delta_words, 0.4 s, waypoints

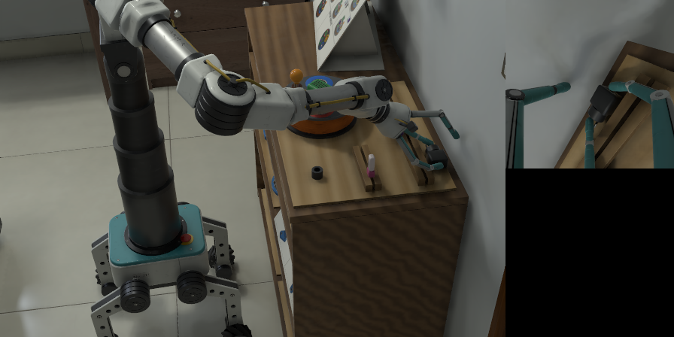R 395 1120 1384, 76 64 12, -64 77 -2, 75, tips 0 -44 199, 38 22 200, -38 22 200. Base. Camera 1174, -3 64 77, 100 5 0

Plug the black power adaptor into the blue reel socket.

R right 0 close 23t500510499i488493498m513493498 B500500500
